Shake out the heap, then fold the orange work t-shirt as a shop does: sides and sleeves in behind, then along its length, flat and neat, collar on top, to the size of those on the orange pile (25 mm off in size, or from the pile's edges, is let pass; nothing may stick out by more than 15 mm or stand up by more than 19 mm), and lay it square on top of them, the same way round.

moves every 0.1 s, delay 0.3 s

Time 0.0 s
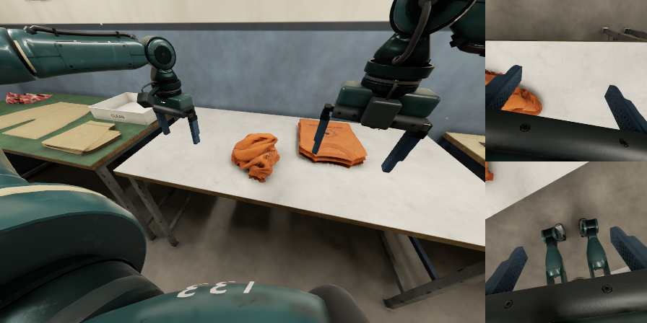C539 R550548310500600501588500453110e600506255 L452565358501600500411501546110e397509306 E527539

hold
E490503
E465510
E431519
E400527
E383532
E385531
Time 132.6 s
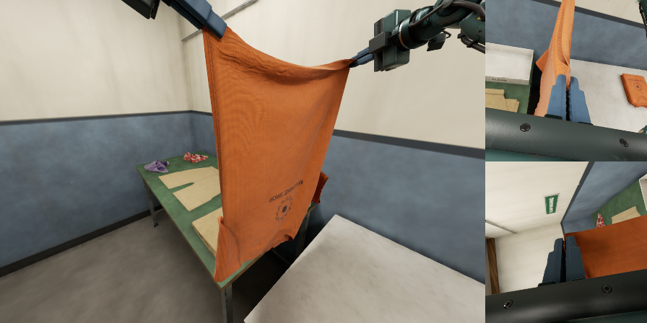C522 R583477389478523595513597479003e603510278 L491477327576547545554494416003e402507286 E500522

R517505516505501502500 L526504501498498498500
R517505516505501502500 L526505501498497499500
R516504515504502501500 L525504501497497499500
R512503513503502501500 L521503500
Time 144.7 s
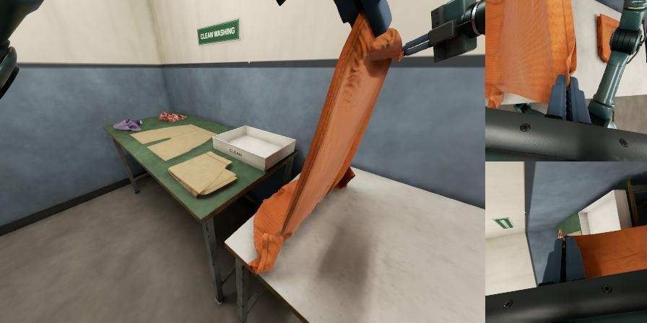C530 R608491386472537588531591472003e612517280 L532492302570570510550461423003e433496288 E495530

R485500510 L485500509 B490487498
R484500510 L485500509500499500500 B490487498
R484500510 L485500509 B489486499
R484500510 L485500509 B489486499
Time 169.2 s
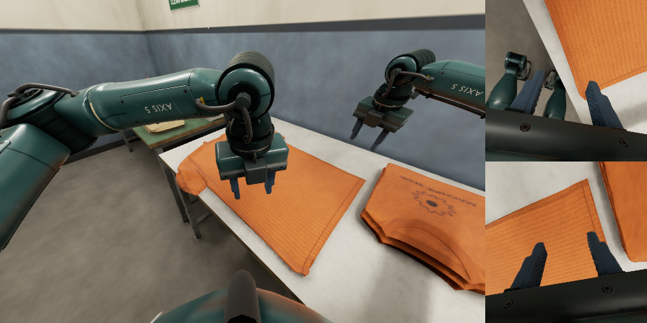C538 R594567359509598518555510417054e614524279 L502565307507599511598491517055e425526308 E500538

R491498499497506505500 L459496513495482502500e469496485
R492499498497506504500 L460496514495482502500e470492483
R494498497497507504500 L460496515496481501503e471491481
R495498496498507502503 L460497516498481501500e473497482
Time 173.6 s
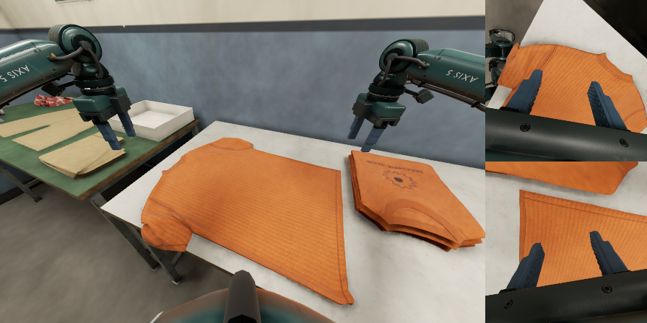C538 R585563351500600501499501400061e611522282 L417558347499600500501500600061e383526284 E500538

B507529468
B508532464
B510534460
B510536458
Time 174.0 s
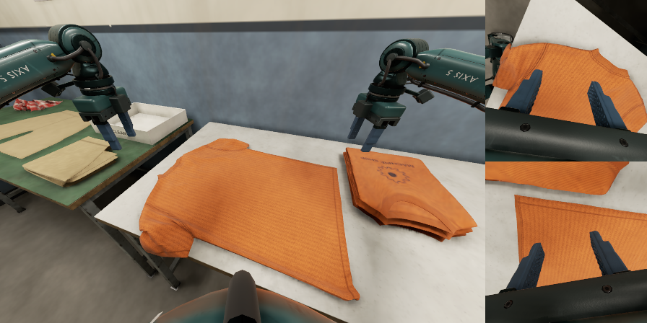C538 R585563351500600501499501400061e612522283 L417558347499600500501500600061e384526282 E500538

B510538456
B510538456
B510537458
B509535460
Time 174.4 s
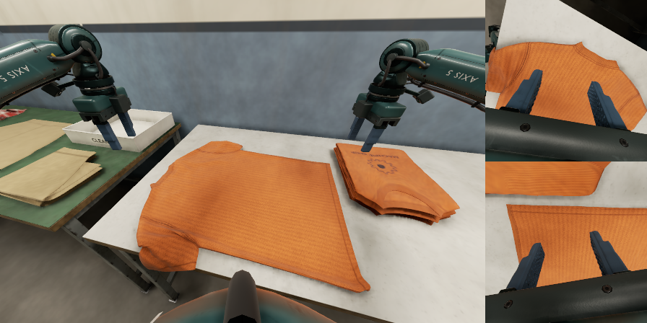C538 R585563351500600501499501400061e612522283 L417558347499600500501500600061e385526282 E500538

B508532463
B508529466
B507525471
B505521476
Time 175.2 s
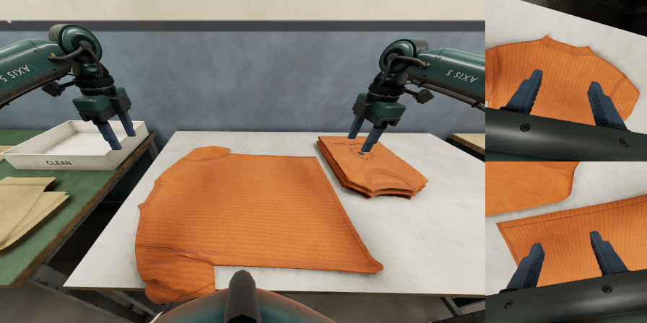C538 R585563351500600501499501400061e612522283 L417558347500600500501500600061e384526283 E500538

hold
hold
hold
hold
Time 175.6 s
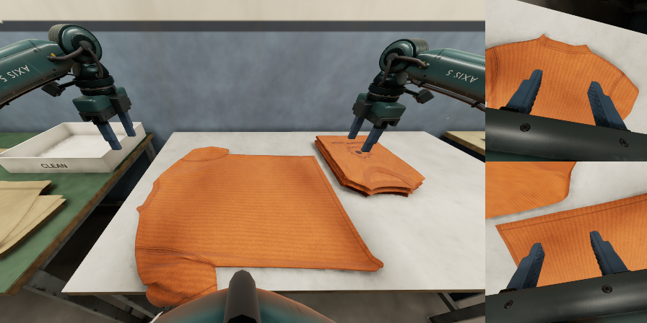C538 R585563351500600501499501400061e611522282 L417558347500600500501500600061e384526284 E500538

R500496500e500496500 L500496500e500496500
R500489500e500489500 L500489500e500489500
R500481500e500482500 L500481500e500482500
R500476500e500478500 L500476500e501478500
R500473500e499476500 L500473500e501476501
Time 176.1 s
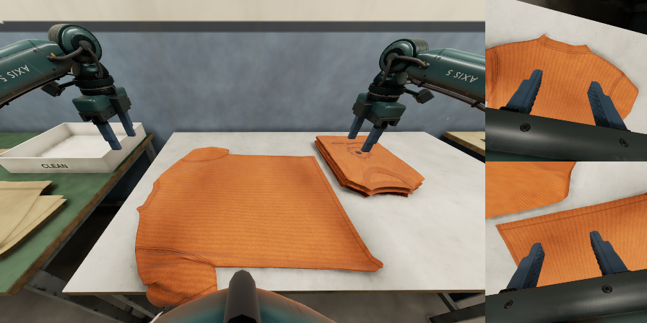C538 R585563351500600500499500400061e611523282 L417558347500600500501500600061e384527284 E500538

R500474500e499476500 L500474500e501476501
R500477500e500477500 L500477500e500477500
R500478500e500478500 L500478500e500478500
R500479500e500479500 L500479500e500478500
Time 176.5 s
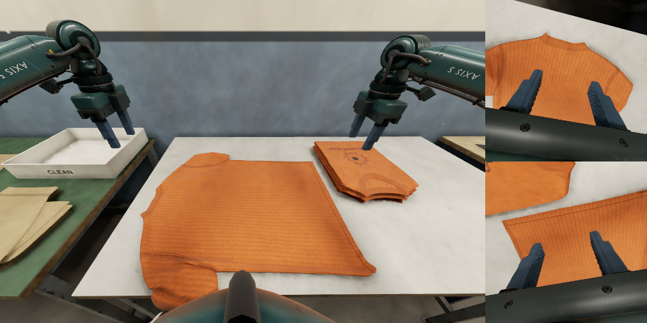C538 R585561351500600501499501400061e611523282 L417556347500600500501500600061e384527284 E500538

R500480500e500480500 L500480500e500479500
R500481500e501480500 L500481500e500480500
R500479500e501478500 L500479500e500479500
R500480500e501477499 L500480500e499478500
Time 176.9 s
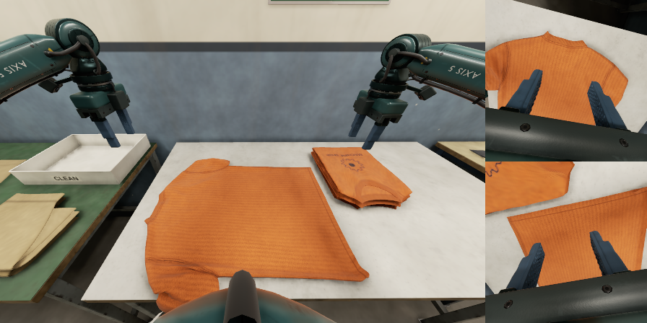C538 R585561351500600501499501400061e611523282 L417556347500600500501500600061e384526284 E500538

R501485500e501481499 L500485500e499481499
R500492500e501489499 L500492500
R500498500 L500498500
hold
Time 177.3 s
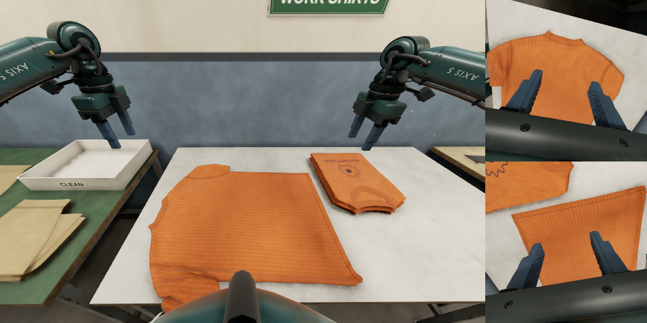C538 R585562351500600501499501400061e611523282 L417557347500600500501500600061e384527284 E500538

hold
hold
hold
B493500500
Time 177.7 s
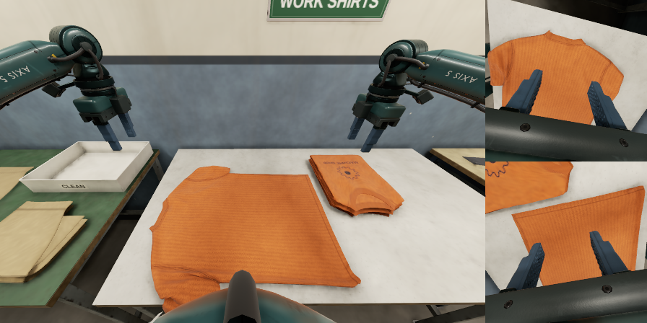C538 R585563351500600500499500400061e611522282 L417558347500600500501500600061e384526284 E500538

B479500500
B464500500
B459500500
B465500500
B481500500
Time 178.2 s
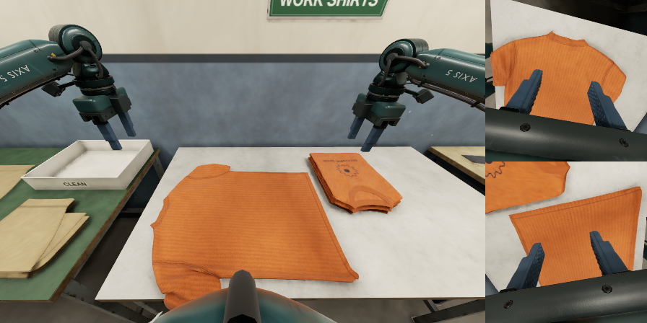C538 R585563351500600500499500400061e611522283 L417559347500600499501501600061e384526285 E500538

hold
hold
hold
hold
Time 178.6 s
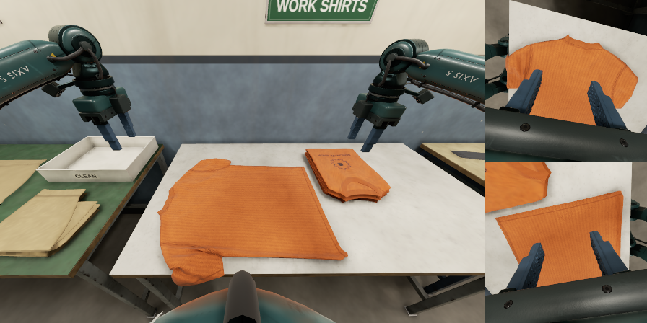C538 R585563351500600501499501400061e611522283 L417558347500600500501500600061e384526285 E500538

hold
hold
R498507495500500500497 L503508495
R497515488 L507516487500500500497
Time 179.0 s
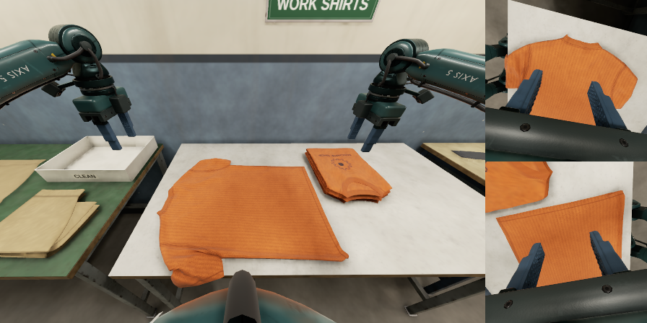C538 R585563351500600501499501400061e611522282 L417558347500600500501500600061e384526284 E500538

R495525480 L511526479
R494531475 L514531475
R493534473 L515535473
R493534473 L516536472
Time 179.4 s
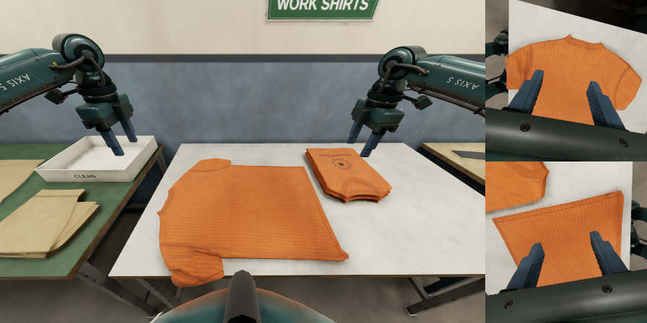C538 R584567348500600501499501400061e613524281 L419562344499600500501500600058e382528283 E500538

R492534473499500500495 L516536471
R492535473499500501493 L516536472500500499496
R493535473 L516536472
R493535472 L516536471
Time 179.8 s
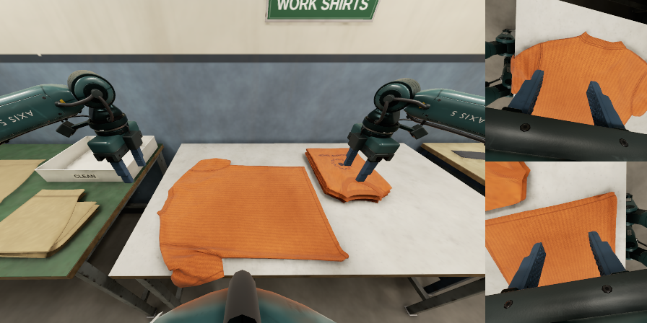C538 R581581337500600501499501400054e619529274 L425577332499600500501500600058e377533277 E500538

R492534473e507508488 L516535472
R492534473500500500496 L515536472e498507496
R493533473e502504494 L515536472e499508498
R493534472499500500500e506511490 L516536472500501500497
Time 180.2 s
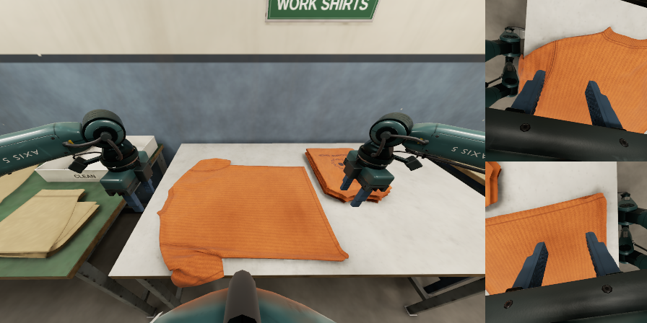C538 R577596326500600500499500400051e624535268 L432592320500600501500499600054e374539273 E500538

R492534473e505513492 L516536472
R492534474500500500497 L515535472
R494527479500500500500 L513527477500500499500
R496520484 L510520483
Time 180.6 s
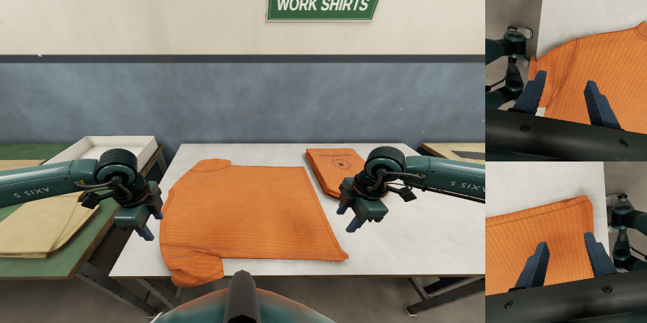C538 R574610315500600500499500400047e626537264 L438607309499600500501500600051e373543272 E500538

R498510491 L505511492
hold
R500500500
hold
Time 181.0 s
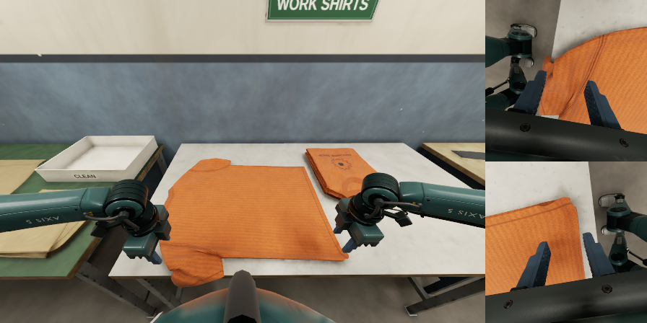C538 R572620307500600500499500400044e627542262 L443618300500600500501500600051e374548273 E500538

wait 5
R501506499 L501506501500500500497
R503513499 L503514501500500500495
R505521498 L506523501
R506526497 L508529501499500500500e508511511
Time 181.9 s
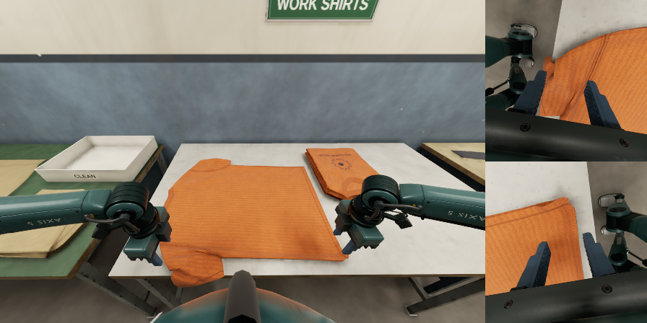C538 R572621306500600500499500400044e627542262 L443618300500600500501500600051e374549273 E500538

R507529497 L508533501e510512512
R506527497 L508531501500500500496
R505522497 L506526500
R504516498 L504519501
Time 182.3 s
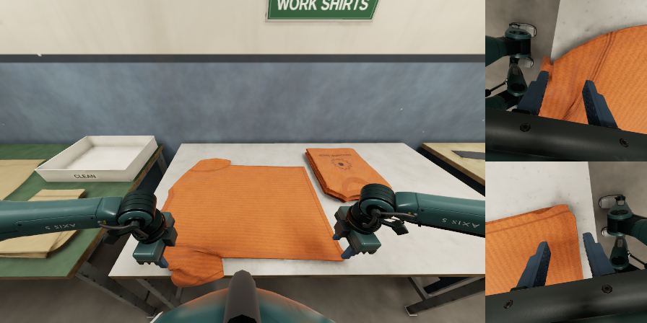C538 R574628306500600500499500400044e627545262 L445627301500600500501500600046e377552276 E500538

R502509500 L502510501
hold
hold
hold
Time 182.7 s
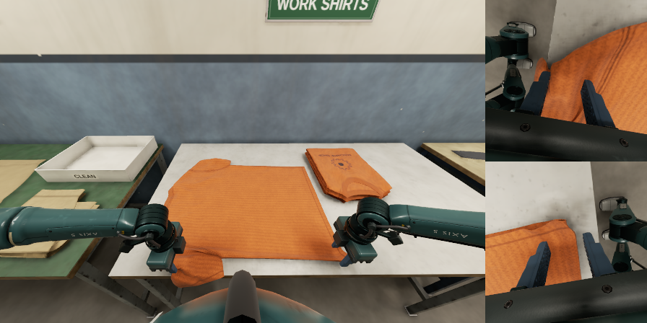C538 R576638305500600500499500400044e626547263 L448638301500600500501500600042e380558280 E500538

hold
R500501500 L500501500
R500502500 L500502500
R500503500 L500503500
R500503500500500500493 L500503500500500500495
L500503500
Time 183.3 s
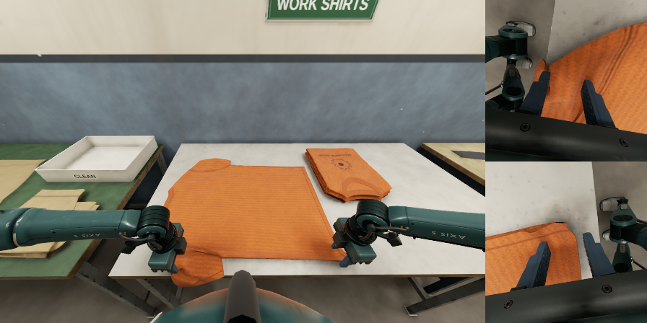C538 R576639305500600500499500400044e626548263 L448639301500600500501500600042e381558280 E500538

L500503500
R500501500
R500502500 L501502500
R500503500 L501503500
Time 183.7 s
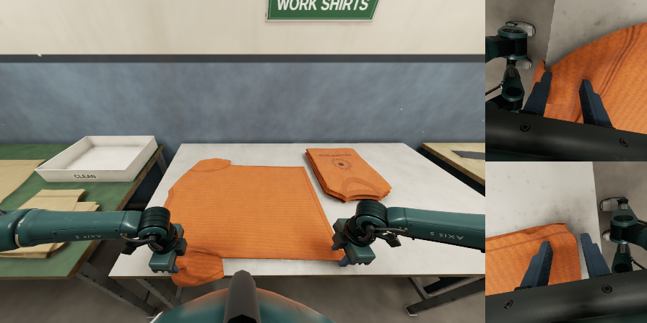C538 R576640305500600500499500400037e626548263 L448640301500600500501500600037e381559280 E500538

R500503500 L500503499
R500503499 L499502499
R500503499500500500494 L500502500500500500492
R500503500 L500502500
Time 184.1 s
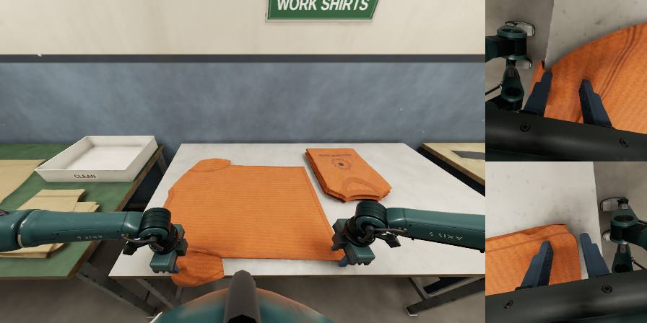C538 R576641305500600500499500400037e626548263 L448641301500600500501500600037e381559280 E500538

R500503500 L500502500
R500503500 L500502500
R500503500500500500494 L500503500500500500496
hold
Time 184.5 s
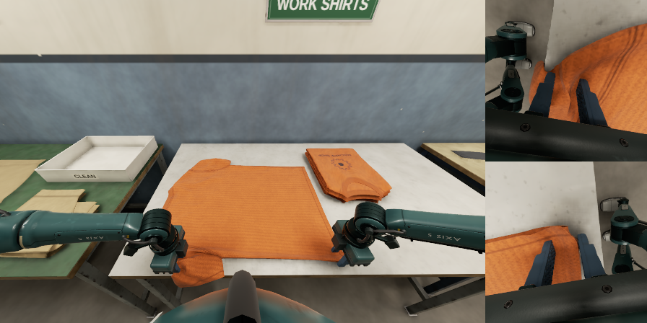C538 R576642305500600500499500400031e625549264 L448642301500600500501500600029e381560280 E500538

hold
hold
R500503499499500500494 L499502501500500500494
hold
R500502498499500500495 L500503501500500500495
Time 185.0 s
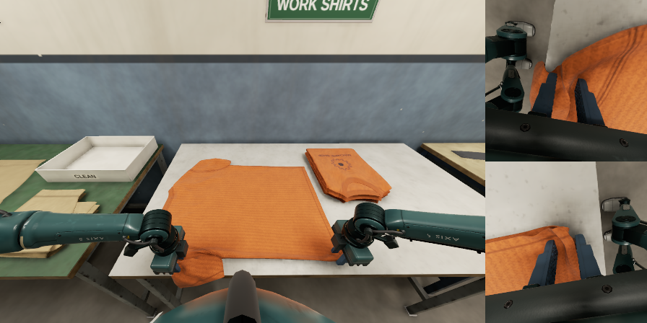C538 R576642305500600501499501400025e625549264 L448642301500600500501500600025e381560280 E500538

hold
R501503498499500500495 L499502500500499500494
hold
R500503499499501500496 L500502500500500500497
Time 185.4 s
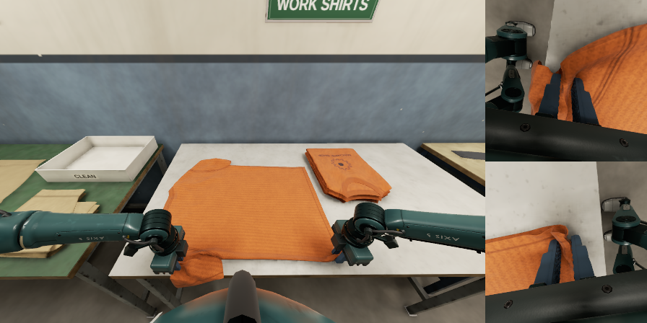C538 R576642305500600501500501400015e625549264 L448642301500600499501501600015e381560280 E500538

hold
hold
hold
L500503500
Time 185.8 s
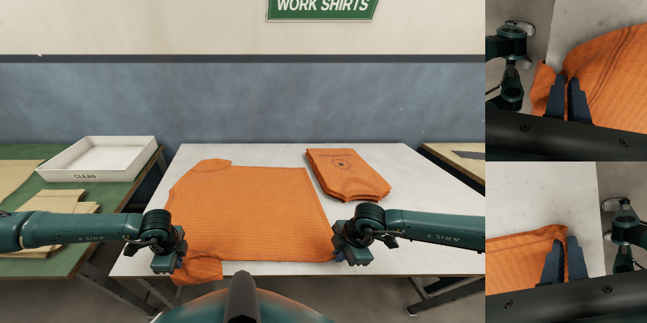C538 R576642305500600501499501400005e625549264 L448642301500600500501500600005e381560280 E500538

L500503500500500500490
R501502499
L500502500
R500503499
R500503499
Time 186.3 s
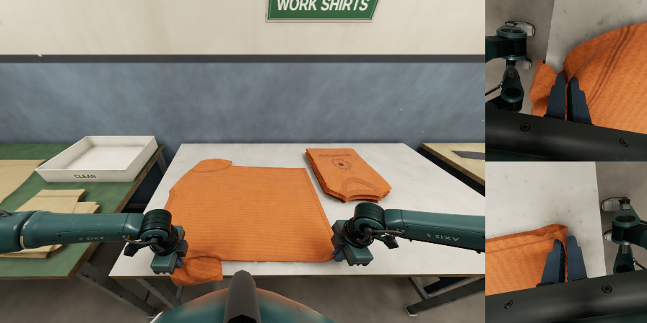C538 R576642305500600501499501400005e625549264 L448642301500600500501500600004e381560280 E500538

hold
hold
L499503500
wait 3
L500502500
hold
hold
L500503500
R500502499
hold
R500503499
L499502500
hold
hold
L500503500
